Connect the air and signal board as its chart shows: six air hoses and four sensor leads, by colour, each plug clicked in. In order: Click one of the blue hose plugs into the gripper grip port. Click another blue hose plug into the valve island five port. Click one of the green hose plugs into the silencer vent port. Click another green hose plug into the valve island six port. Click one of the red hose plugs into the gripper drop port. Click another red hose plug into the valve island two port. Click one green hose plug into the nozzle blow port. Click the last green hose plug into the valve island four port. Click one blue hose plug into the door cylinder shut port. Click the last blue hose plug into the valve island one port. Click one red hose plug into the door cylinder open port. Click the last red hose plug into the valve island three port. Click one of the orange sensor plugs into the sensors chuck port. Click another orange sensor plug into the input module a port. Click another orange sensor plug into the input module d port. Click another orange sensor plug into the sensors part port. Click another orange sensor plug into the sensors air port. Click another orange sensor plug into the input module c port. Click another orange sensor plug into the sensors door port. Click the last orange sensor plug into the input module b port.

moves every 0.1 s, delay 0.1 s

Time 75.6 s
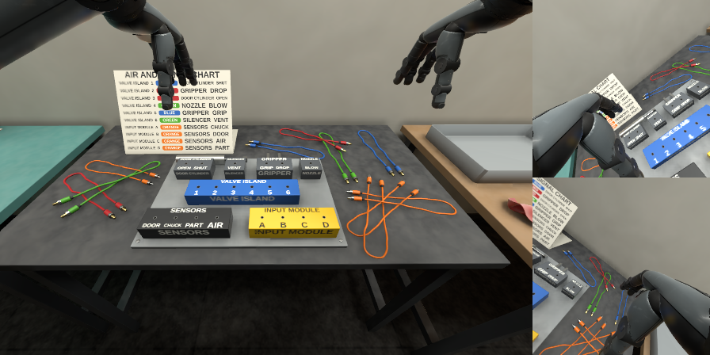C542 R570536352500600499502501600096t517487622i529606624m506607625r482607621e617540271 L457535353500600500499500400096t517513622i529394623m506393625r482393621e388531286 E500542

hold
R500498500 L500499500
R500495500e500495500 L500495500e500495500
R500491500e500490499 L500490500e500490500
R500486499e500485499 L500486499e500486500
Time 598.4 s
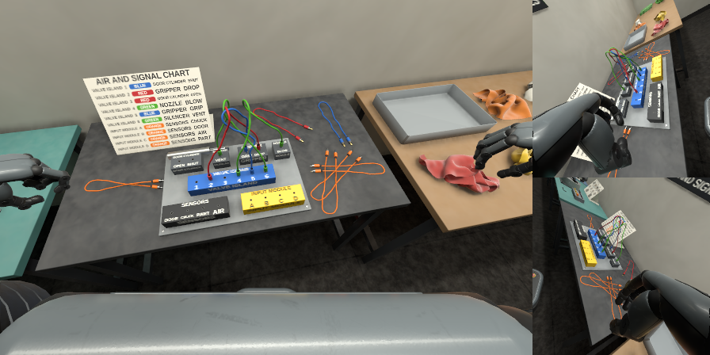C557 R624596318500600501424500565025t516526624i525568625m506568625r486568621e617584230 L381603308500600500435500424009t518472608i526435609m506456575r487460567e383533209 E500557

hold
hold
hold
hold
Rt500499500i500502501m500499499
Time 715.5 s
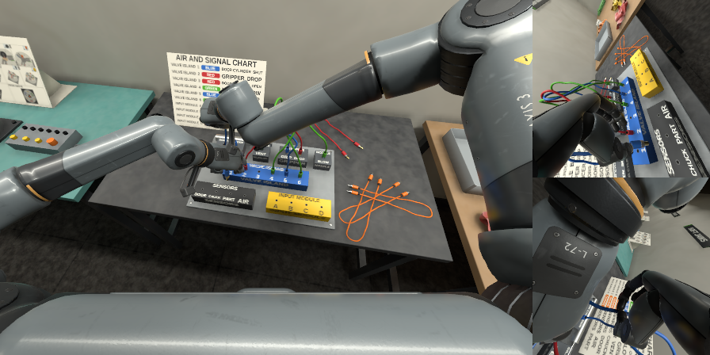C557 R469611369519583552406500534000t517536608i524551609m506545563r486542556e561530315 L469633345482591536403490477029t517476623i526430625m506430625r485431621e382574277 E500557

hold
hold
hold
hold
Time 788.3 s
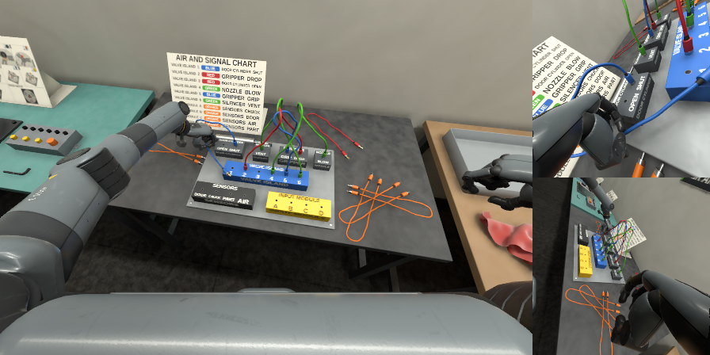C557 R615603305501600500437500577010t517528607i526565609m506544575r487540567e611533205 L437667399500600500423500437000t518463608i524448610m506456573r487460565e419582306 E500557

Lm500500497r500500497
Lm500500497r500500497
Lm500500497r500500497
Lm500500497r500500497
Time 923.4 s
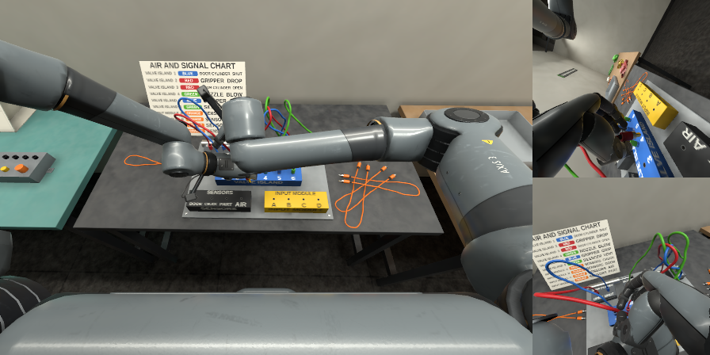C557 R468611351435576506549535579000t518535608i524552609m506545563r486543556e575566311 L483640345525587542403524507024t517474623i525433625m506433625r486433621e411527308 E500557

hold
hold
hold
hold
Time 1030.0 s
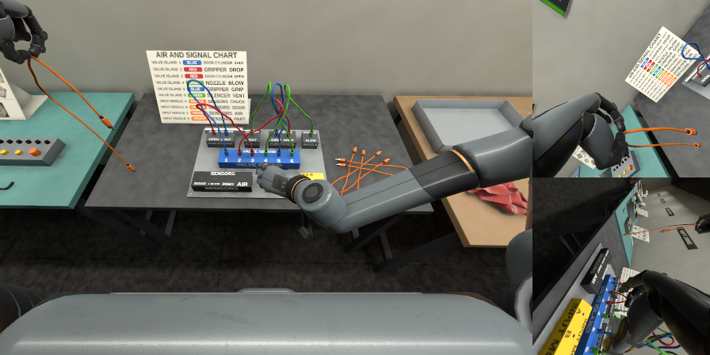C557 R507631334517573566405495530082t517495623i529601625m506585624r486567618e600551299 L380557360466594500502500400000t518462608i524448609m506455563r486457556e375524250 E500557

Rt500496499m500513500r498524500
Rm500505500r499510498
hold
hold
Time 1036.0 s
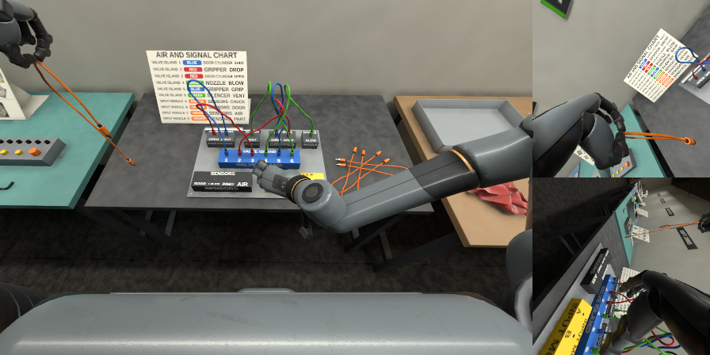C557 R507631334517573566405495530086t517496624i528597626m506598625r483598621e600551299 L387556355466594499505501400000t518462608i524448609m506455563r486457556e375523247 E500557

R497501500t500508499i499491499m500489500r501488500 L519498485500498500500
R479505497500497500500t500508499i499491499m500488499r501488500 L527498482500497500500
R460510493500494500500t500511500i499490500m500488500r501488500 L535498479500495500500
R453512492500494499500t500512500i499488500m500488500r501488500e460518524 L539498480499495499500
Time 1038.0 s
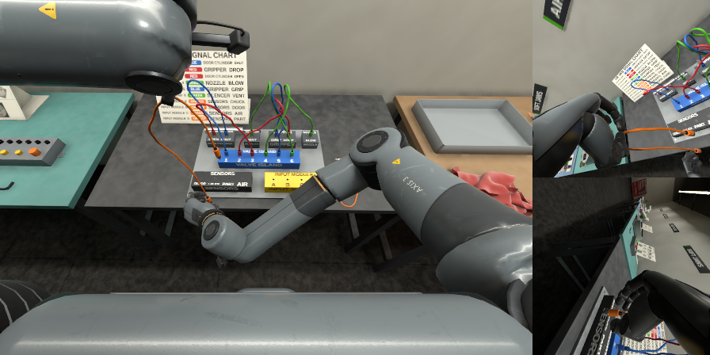C557 R454648321511573568402495520024t516527624i525567624m506567625r486568621e551577311 L454562334467594490532501405000t518462608i524448609m506455563r486457556e390521289 E500557

L504512508e506493503
L501513509501500500500e503497502
L500511511e502500503
L500509513
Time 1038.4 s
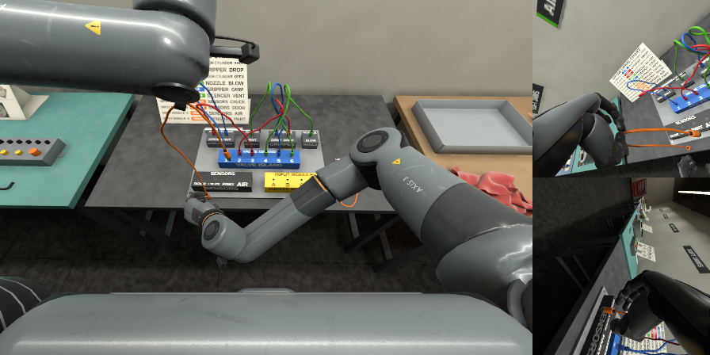C557 R454648321510573568402495520024t516527624i525567624m506567625r486568621e551577311 L456567338468594489533500406000t518462608i524448609m506455563r486457556e393519291 E500557

L500506516
L500504518
L500502517
L500500515
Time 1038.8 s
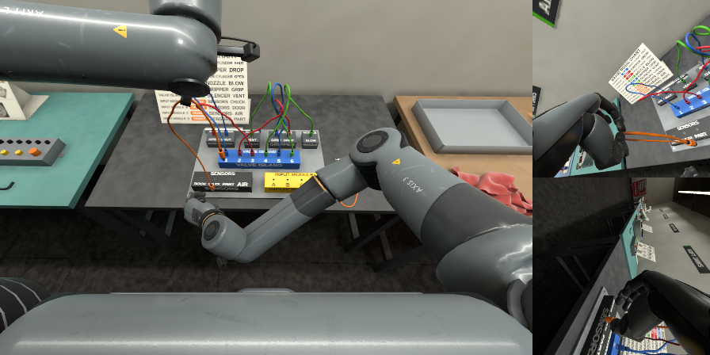C557 R454649321510573568402495520024t516527624i525567624m506567625r486568621e551577311 L456570346468594489533500406000t518462608i524448609m506455563r486457556e394520293 E500557

L500500513
R500499504 L500500511
R500497514 L501500510
R500495523 L500500510
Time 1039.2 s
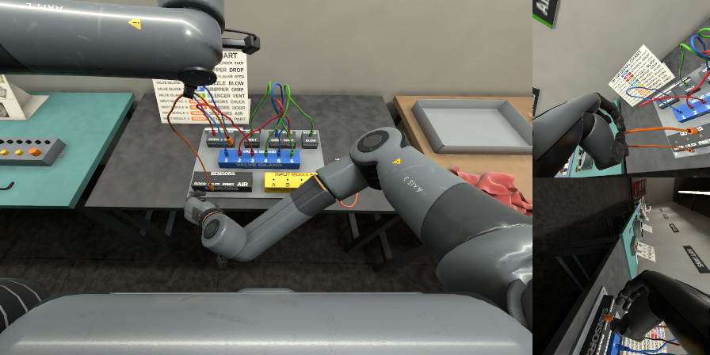C557 R454648323510573568402495520024t516527624i525567624m506567625r486568621e552577311 L456570351468594489533500406000t518462608i524448609m506455563r486457556e396521295 E500557

R501496526 L500500508
R501496524e504491504 L500500505
R500496519e502491504 L501500502
R500497513
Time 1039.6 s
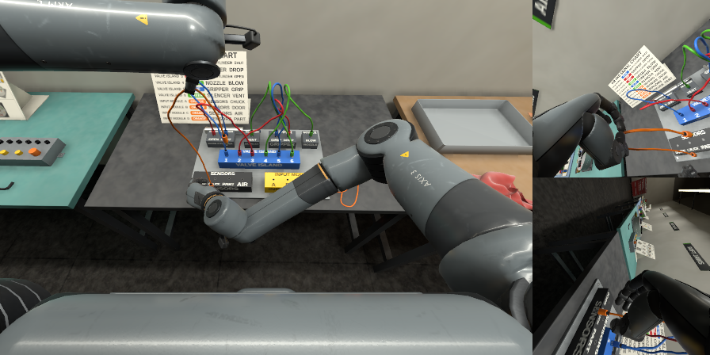C557 R454646333510573568402495520024t516527624i525567624m506567625r486568621e553574312 L456570354468594489533500406000t518462608i524448609m506455563r486457556e397522296 E500557

R500499506
hold
hold
hold
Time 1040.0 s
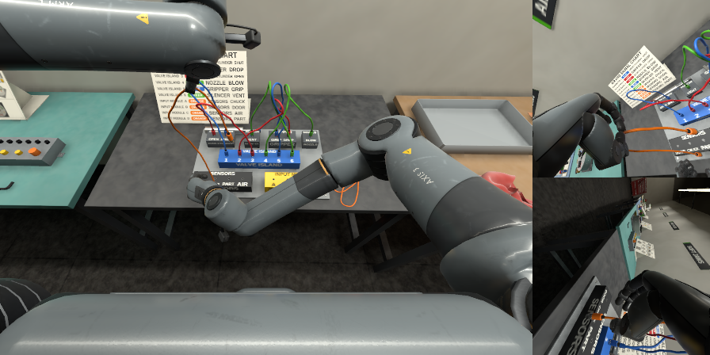C557 R454646336510573568402495520024t516527624i525567624m506567625r486568621e554572313 L456570354468594489533500406000t518462608i524448609m506455563r486457556e397522297 E500557

hold
hold
L499499499
R500500500
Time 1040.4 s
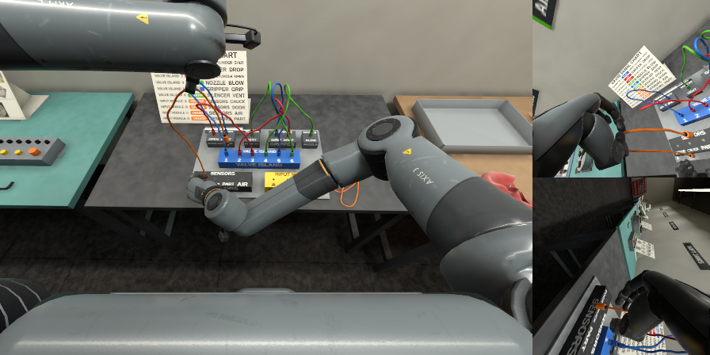C557 R454646336510573568402495520024t516527624i525567624m506567625r486568621e554572313 L456570354468594489533500406000t518462608i524448609m506455563r486457556e397522297 E500557

hold
hold
hold
hold
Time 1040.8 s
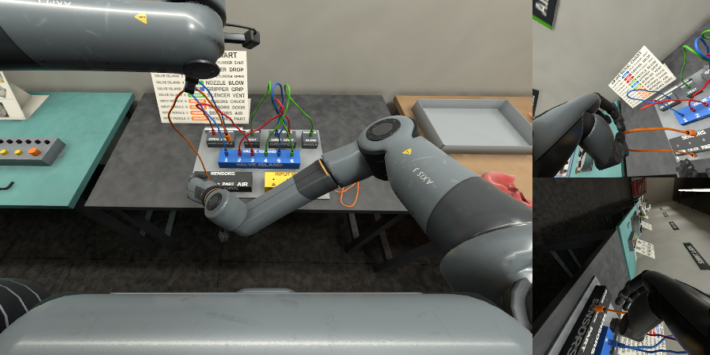C557 R454646336510573568402495520024t516527624i525567624m506567625r486568621e554572313 L456569354468594489533500406000t518462608i524448609m506455563r486457556e397522296 E500557

hold
hold
hold
hold
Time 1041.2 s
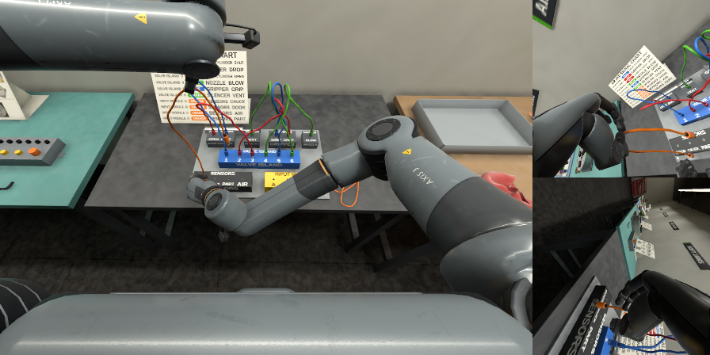C557 R454646336510573568402495520024t516527624i525567624m506567625r486568621e554572313 L456569354468594489533500406000t518462608i524448609m506455563r486457556e397522296 E500557

hold
hold
hold
hold
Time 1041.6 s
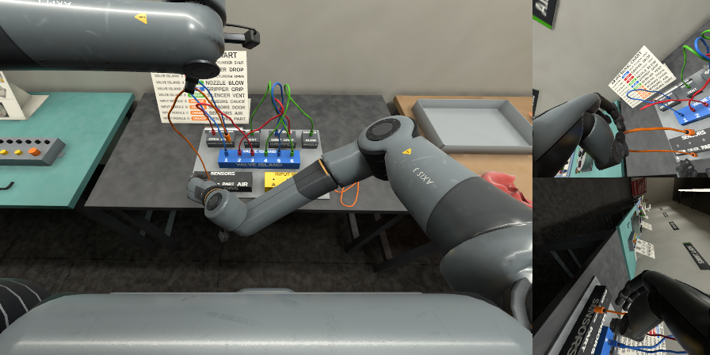C557 R454646336510573568402495520024t516527624i525567624m506567625r486568621e554572313 L456569354468594489533500406000t518462608i524448609m506455563r486457556e397522296 E500557

hold
hold
hold
hold
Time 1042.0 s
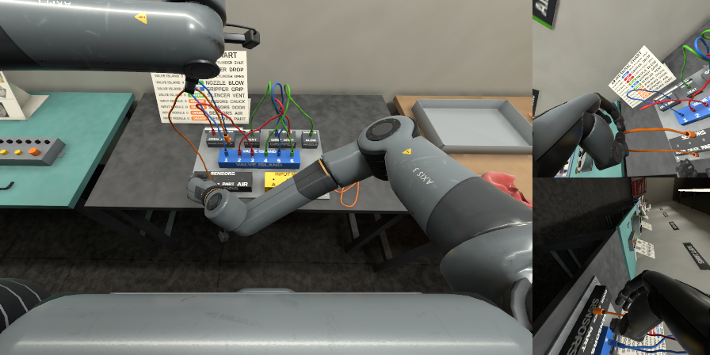C557 R454646336510573568402495520024t516527624i525567624m506567625r486568621e554572313 L456569354468594489533500406000t518462608i524448609m506455563r486457556e397522296 E500557

hold
hold
hold
hold
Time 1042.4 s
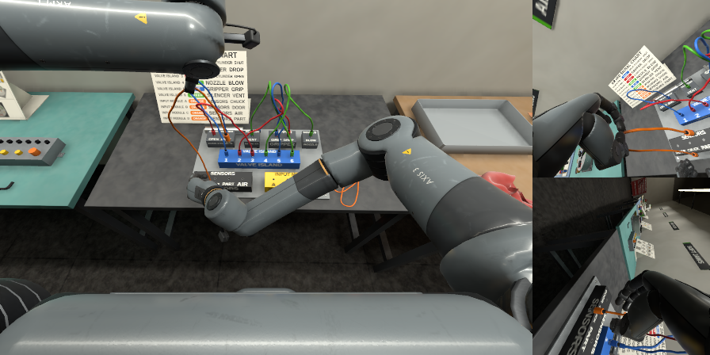C557 R454646336510573568402495520024t516527624i525567624m506567625r486568621e554572313 L456569354468594489533500406000t518462608i524448609m506455563r486457556e397522296 E500557

hold
hold
hold
hold
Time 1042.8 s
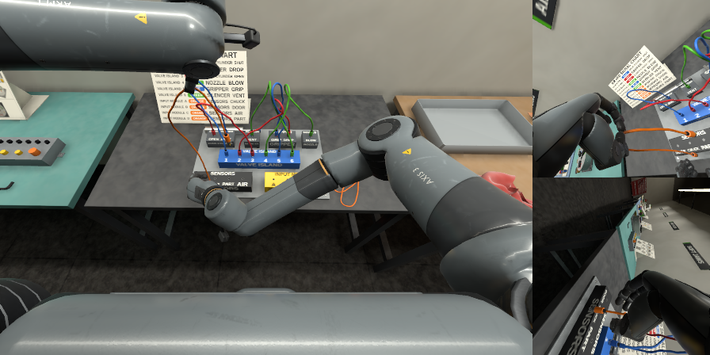C557 R454646336510573568402495520024t516527624i525567624m506567625r486568621e554572313 L456569354468594489533500406000t518462608i524448609m506455563r486457556e397522296 E500557

hold
hold
hold
hold
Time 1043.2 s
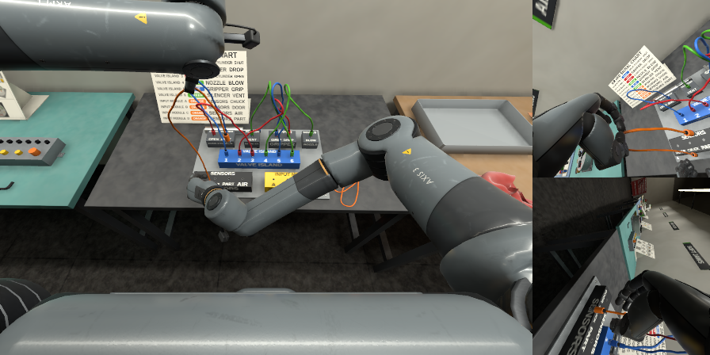C557 R454646336510573568402495520024t516527624i525567624m506567625r486568621e554572313 L456569354468594489533500406000t518462608i524448609m506455563r486457556e397522296 E500557

hold
hold
hold
hold
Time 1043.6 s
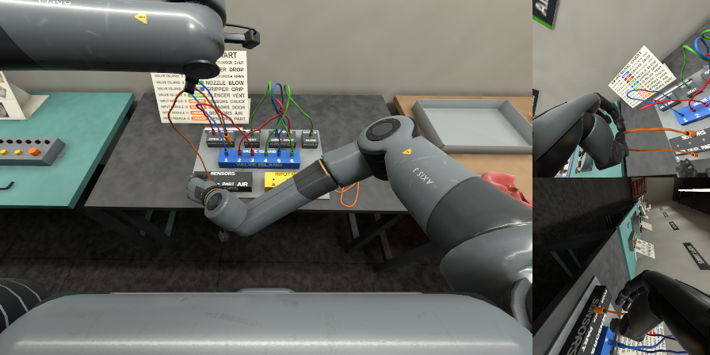C557 R454646336510573568402495520024t516527624i525567624m506567625r486568621e554572313 L456569354468594489533500406000t518462608i524448609m506455563r486457556e397522296 E500557

hold
hold
hold
hold
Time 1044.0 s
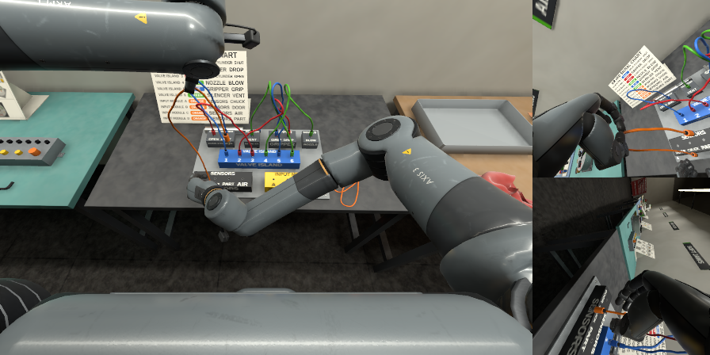C557 R454646336510573568402495520024t516527624i525567624m506567625r486568621e554572313 L456569354468594489533500406000t518462608i524448609m506455563r486457556e397522296 E500557

hold
hold
hold
hold
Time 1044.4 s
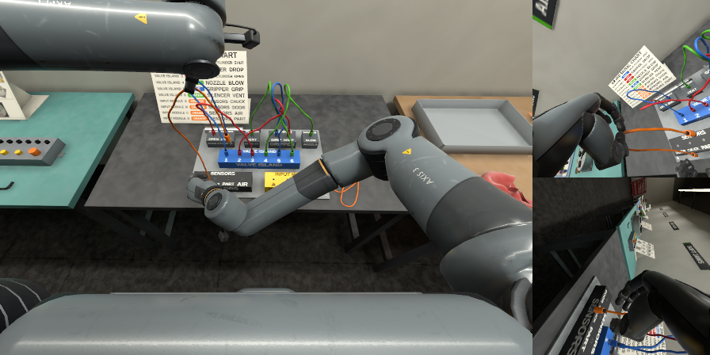C557 R454646336510573568402495520024t516527624i525567624m506567625r486568621e554572313 L456569354468594489533500406000t518462608i524448609m506455563r486457556e397522296 E500557

hold
hold
hold
R496508505498500499500
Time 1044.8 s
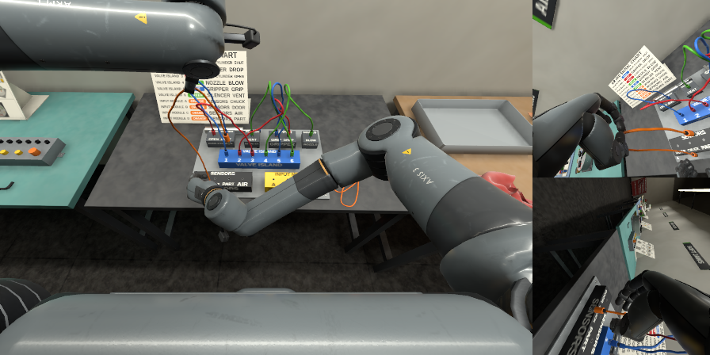C557 R454646336510573568402495520024t516527624i525567624m506567625r486568621e554572313 L456569354468594489533500406000t518462608i524448609m506455563r486457556e397522296 E500557

R492516510497500497500
R490519511497500497500
R490519511497500497500
R492515509497499497500
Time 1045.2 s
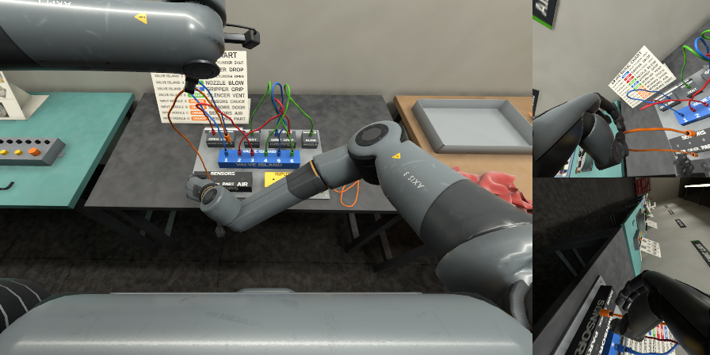C557 R451653340513575565402500520024t516527624i525567624m506567625r486568621e549575312 L456569354468594489533500406000t518462608i524448609m506455563r486457556e397522296 E500557

R494511506498499498500
R498505503
R500501501
hold
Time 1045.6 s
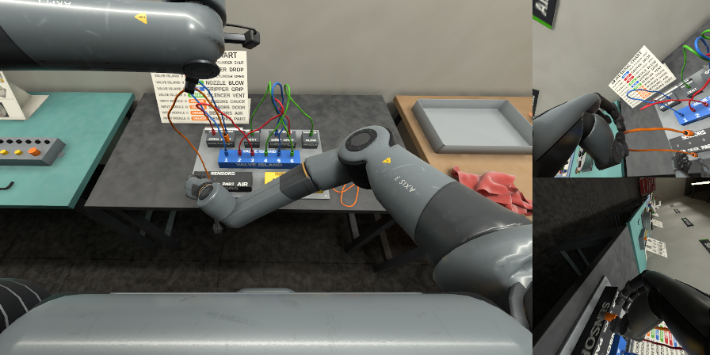C557 R449657342515576563402503520024t516527624i525567624m506567625r486568621e545576311 L456569354468594489533500406000t518462608i524448609m506455563r486457556e397522296 E500557

R500500500
Re498497501
hold
hold
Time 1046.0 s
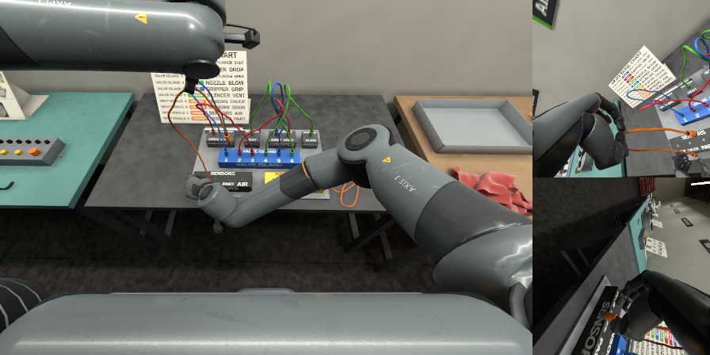C557 R449657342515576563402503520024t516527624i525567624m506567625r486568621e545576311 L456569354468594489533500406000t518462608i524448609m506455563r486457556e397522296 E500557

hold
hold
hold
hold
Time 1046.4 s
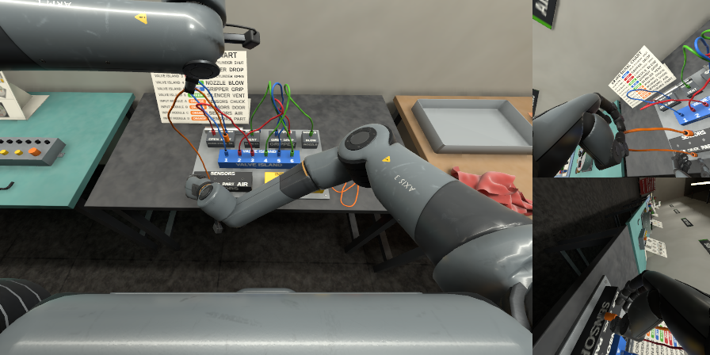C557 R449657342515576563402503520024t516527624i525567624m506567625r486568621e545576311 L456569354468594489533500406000t518462608i524448609m506455563r486457556e397522296 E500557

hold
hold
hold
hold
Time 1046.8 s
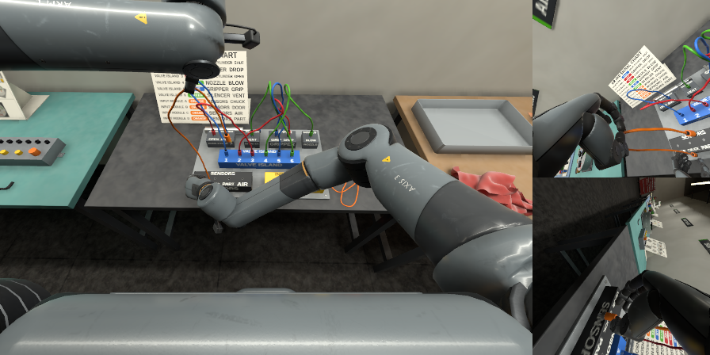C557 R449657342515576563402503520024t516527624i525567624m506567625r486568621e545576311 L456569354468594489533500406000t518462608i524448609m506455563r486457556e397522296 E500557

hold
hold
hold
R501504504500500502500
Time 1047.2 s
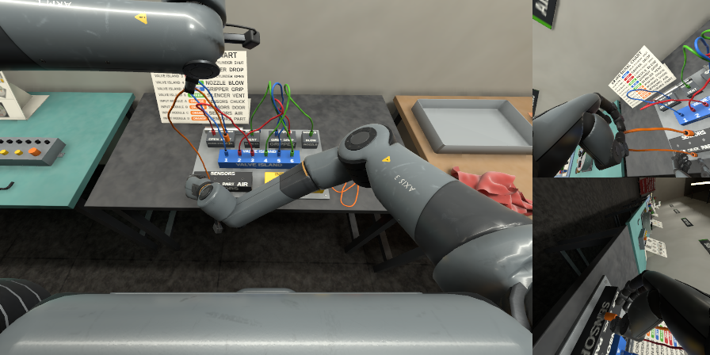C557 R449657342515576563402503520024t516527624i525567624m506567625r486568621e545576311 L456569354468594489533500406000t518462608i524448609m506455563r486457556e397522296 E500557

R502508507499501504500
R503509508499501505500
R503508508500500504500
R503507506500500503500
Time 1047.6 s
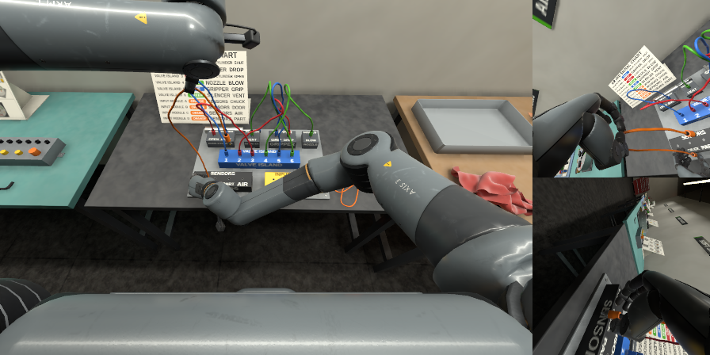C557 R450660345511578562402497521024t516527624i525567624m506567625r486568621e547579310 L456569354468594489533500406000t518462608i524448609m506455563r486457556e397522296 E500557

R502506504500500503500
hold
hold
R500500500
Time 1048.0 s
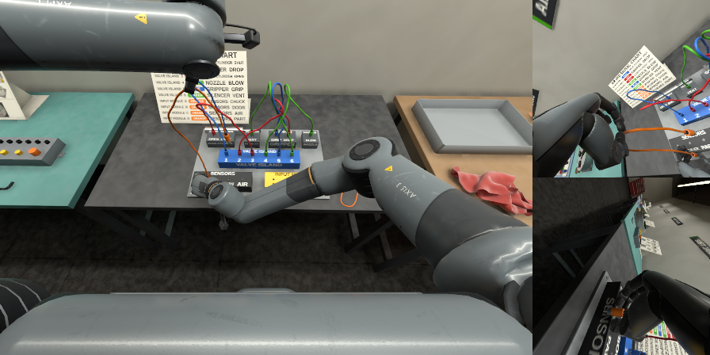C557 R450662347509578562402494521024t516527624i525567624m506567625r486568621e548581309 L456569354468594489533500406000t518462608i524448609m506455563r486457556e397522296 E500557

hold
hold
hold
hold
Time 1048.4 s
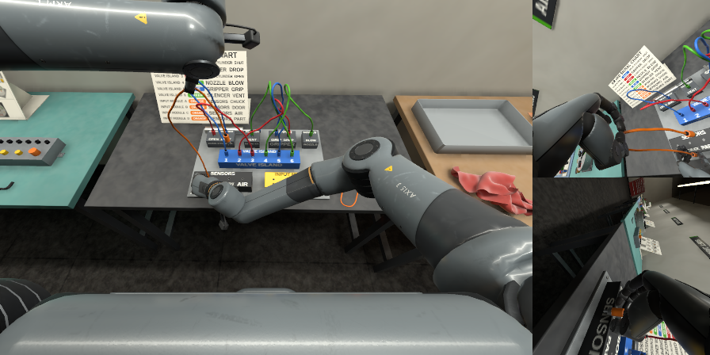C557 R450662347509578562402494521024t516527624i525567624m506567625r486568621e548581309 L456569354468594489533500406000t518462608i524448609m506455563r486457556e397522296 E500557

Rt500502500i500501501m500499500r500499500
Rt500506500i500497501m500495500r500495500
Rt500506500i500496500
Rt500506500i499493500m500495500r500495500
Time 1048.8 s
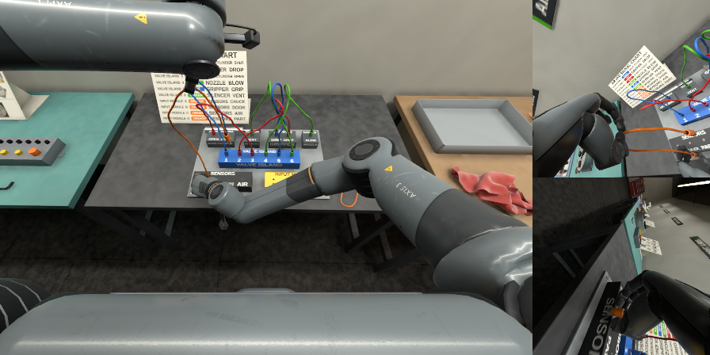C557 R450662347509578562402494521019t517530624i525566625m506565625r486565621e548581309 L456569354468594489533500406000t518462608i524448609m506455563r486457556e397522296 E500557

Rt500505500i499493500m500494500r500494500
Rt500505500m500495500r500495500
Rt500503500m500494500r501494500
Ri500496499m500499499r501493500
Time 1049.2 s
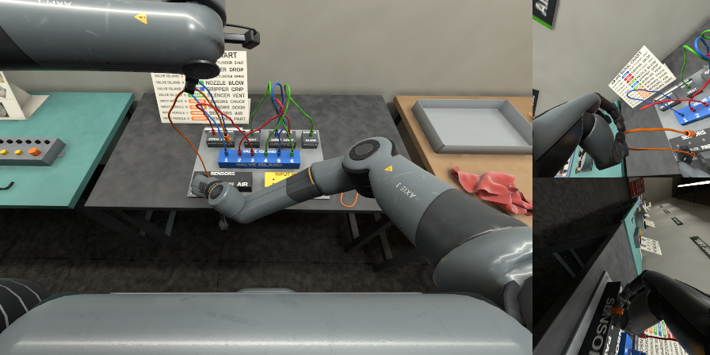C557 R450662347509578562402494521009t516534624i525560626m506559625r486559621e548581309 L456569354468594489533500406000t518462608i524448609m506455563r486457556e397522296 E500557

Rt502517494i499489496m500496498
Rt504531486i498481492m500493496
Rt506539479i498477489m500489494
Rt507536481
